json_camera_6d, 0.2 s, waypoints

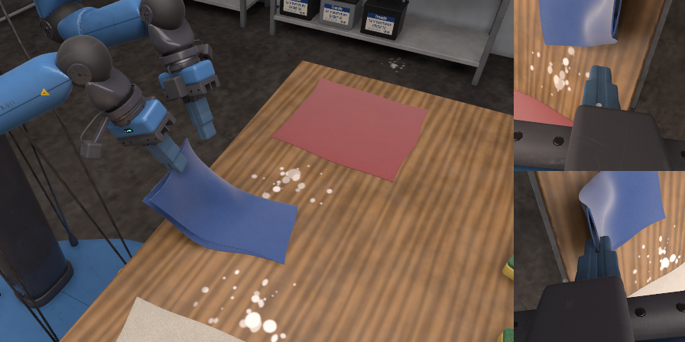R -138 -13 795, 49 64 59, 79 -5 -61, 3. L -93 -73 856, 30 90 33, -79 4 61, 0. Camera 667, 0 -72 -69
{"right": {"position": [-0.138, -0.013, 0.795], "rotation": [0.359, -0.767, 0.531, 0.795, -0.047, -0.605], "gripper": 0.003}, "left": {"position": [-0.093, -0.073, 0.856], "rotation": [-0.530, 0.441, -0.724, -0.793, 0.043, 0.607], "gripper": 0.000}}

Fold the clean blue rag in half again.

{"right": {"position": [-0.137, -0.015, 0.792], "rotation": [0.362, -0.768, 0.529, 0.801, -0.034, -0.598], "gripper": 0.000}, "left": {"position": [-0.092, -0.076, 0.854], "rotation": [-0.528, 0.441, -0.726, -0.800, 0.031, 0.600], "gripper": 0.000}}
